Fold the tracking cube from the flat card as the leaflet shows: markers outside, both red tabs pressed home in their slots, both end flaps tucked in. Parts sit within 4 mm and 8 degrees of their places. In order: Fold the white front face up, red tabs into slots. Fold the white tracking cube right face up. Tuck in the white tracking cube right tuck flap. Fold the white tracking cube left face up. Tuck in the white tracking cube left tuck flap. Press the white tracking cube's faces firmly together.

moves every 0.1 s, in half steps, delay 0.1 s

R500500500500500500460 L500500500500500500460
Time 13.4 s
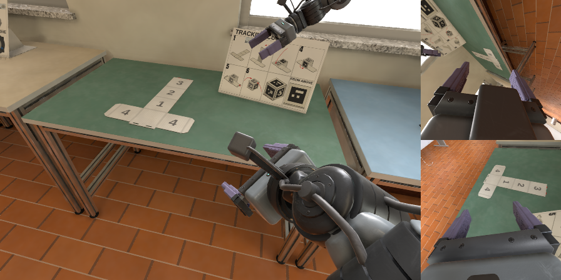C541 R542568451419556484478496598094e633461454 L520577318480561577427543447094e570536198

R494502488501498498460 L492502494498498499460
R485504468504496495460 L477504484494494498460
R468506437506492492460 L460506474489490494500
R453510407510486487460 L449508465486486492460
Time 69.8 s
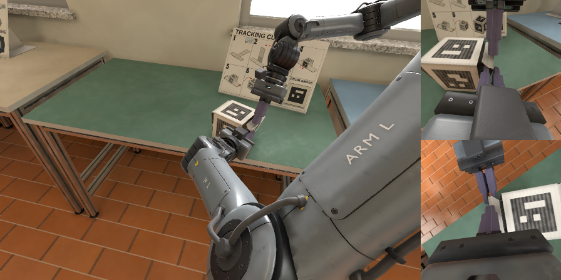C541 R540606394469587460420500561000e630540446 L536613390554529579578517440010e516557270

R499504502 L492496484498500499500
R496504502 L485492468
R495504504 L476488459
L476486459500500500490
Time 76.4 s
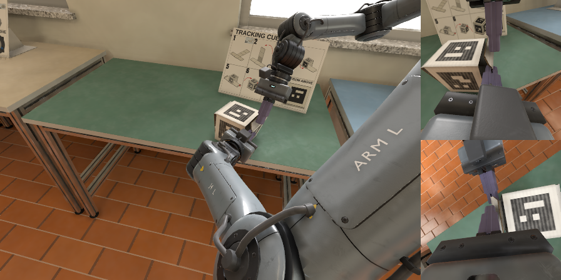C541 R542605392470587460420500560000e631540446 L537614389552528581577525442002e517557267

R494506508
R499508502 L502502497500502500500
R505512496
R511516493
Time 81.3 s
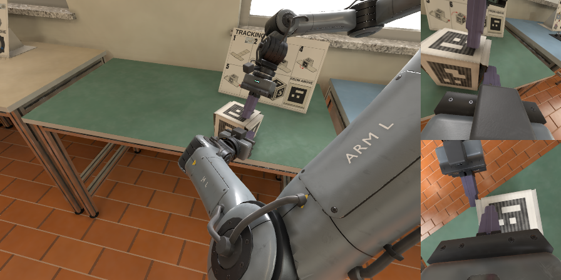C541 R532604399469587461421499561000e624538445 L537614389558529576580500439000e515557271

L488502509
L487502510
L484502511
R503512492 L487502510
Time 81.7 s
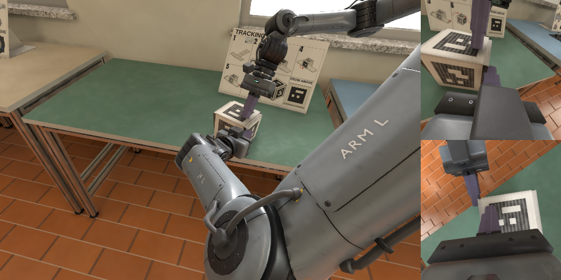C541 R531604399469587461421499561000e624538445 L535614390559528576579500439000e515557273

R505510491
R507504491 L498502503
R502494494 L502502501
R479486507
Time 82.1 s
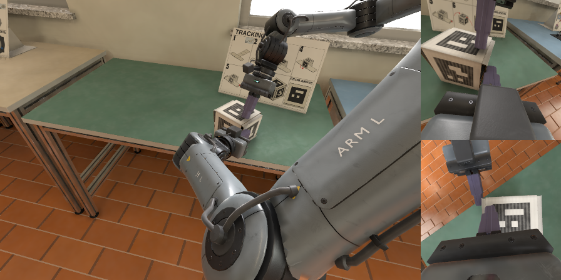C541 R532604398470587461421499561000e624538445 L535614390558529576579500439000e514558273

R456484521
R436490534
R424496539
R418500543
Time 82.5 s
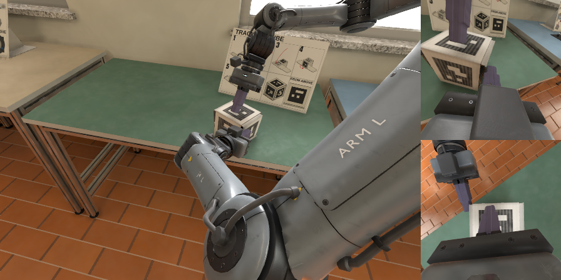C541 R516602406470587460420500561000e612533443 L535614390558529576580500440000e515558273

R420500541
R436500534
R456502524
R479502514
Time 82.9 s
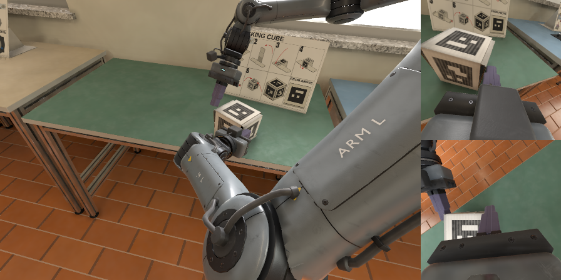C541 R504602413470587460420500560000e597526436 L535614390558529576580500440000e515558273

hold
R500502500500500500500 L500500500
hold
hold
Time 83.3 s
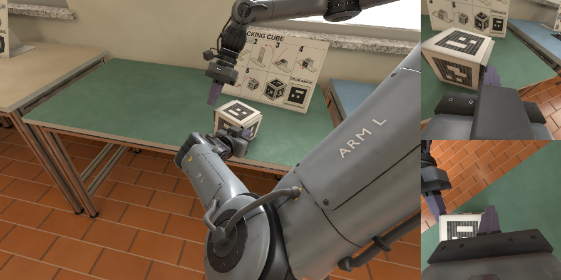C541 R503602413470587460420500560000e596525435 L535614390558529576580500440000e515558273

hold
R501504516500514500500
R501512528500528500500
R507526523500520500500
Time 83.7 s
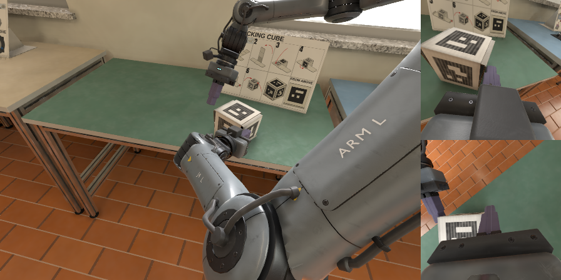C541 R503603416466587464427500568000e599527437 L535614390558529576580500440000e515558273

R514532511
R513524503 L497500498
R512512497
R509506495 L496500502
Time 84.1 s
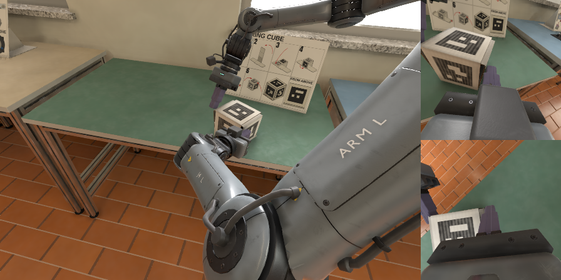C541 R507608417465587464429500570000e602530438 L534614390558529576580500440000e515557272

R508502493 L498500503
R506500492 L496500505
R505500494e507510498
R504500495
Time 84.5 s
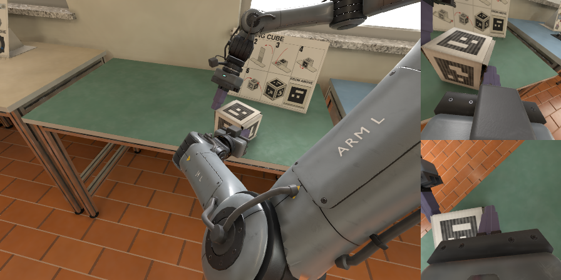C541 R507608416464587465429500571000e604532438 L534614390558529576580500439000e514557273

hold
hold
R504502498 L495500504
R508502493500498500500 L494500505
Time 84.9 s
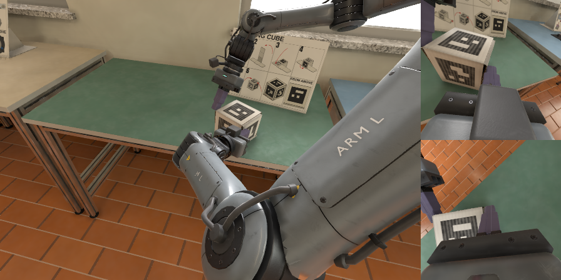C541 R508608415465587465429500570000e605532438 L534614391558529576580500439000e514557274

R506500492 L495500506
R505500494 L496502505
R502500497 L498502503
R502500497 L498500503
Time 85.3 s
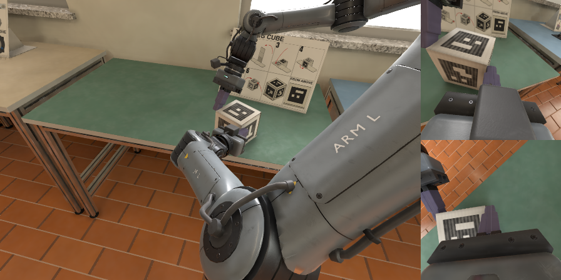C541 R509608414465587464428500570000e606533438 L533614392558529576580500439000e514558275

hold
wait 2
R496500505 L504500495
R491496508 L507498488
R491472508 L499492469
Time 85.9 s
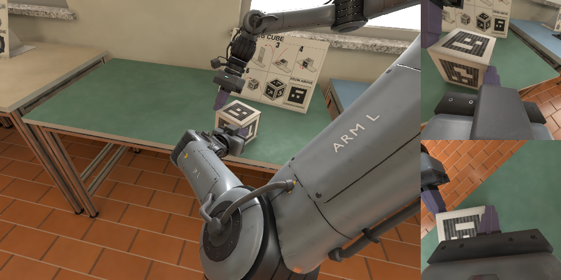C541 R509608415465587464428500570000e605532438 L533614391558529576580500439000e514557273

R495450506500500500540 L484484452500500500540
R504452505500500500540 L477474452500500500540
R517462501500498500540 L475462458500500500540
R533456500500500500540 L469448455500500500540
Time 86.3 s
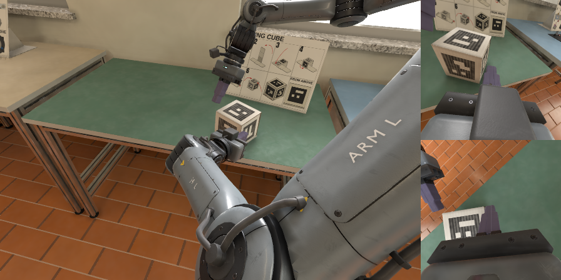C541 R509599416465587464428500570004e607529442 L530609382558529576580500440000e512552263

R541444499500500500540 L461440449500500500540
R547440498498500499540 L463446453500500500540
R544440499498500499540 L473458463501502498529
R536452500e529474528 L486476482
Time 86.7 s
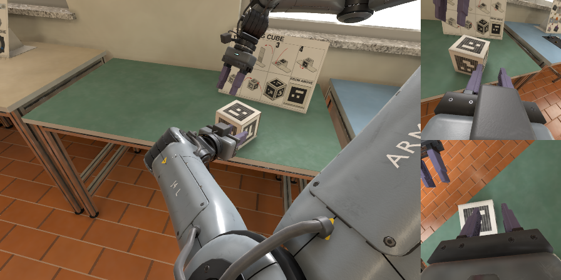C541 R518586416465586464428500570061e616527449 L522597371557530576580500440052e509542253

R526466500e520472523
R514482501e510488510
hold
R498500499
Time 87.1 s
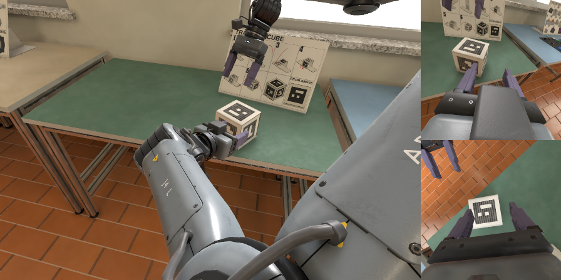C541 R523580416465587464428500570080e619523452 L521595370558529576579500439060e508542253

hold
L500500500
hold
hold
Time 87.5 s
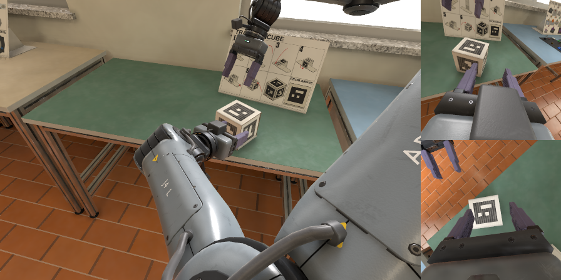C541 R523580416465587464428500570080e619523452 L521595370558529576579500439060e508542253

hold
hold
hold
hold
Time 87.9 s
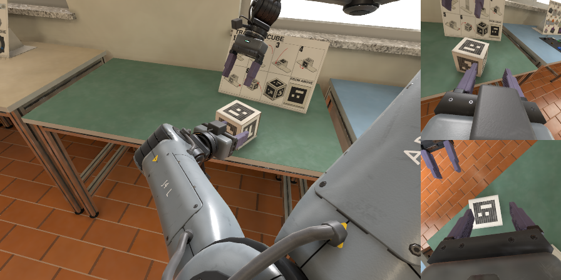C541 R523580416465587464428500570080e619523452 L521595370558529576579500439060e508542253

hold
hold
hold
hold
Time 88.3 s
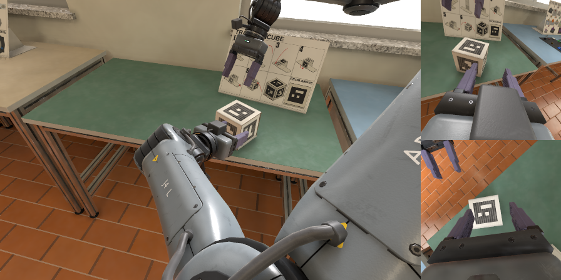C541 R523580416465587464428500570080e619523452 L521595370558529576579500439060e508542253

done
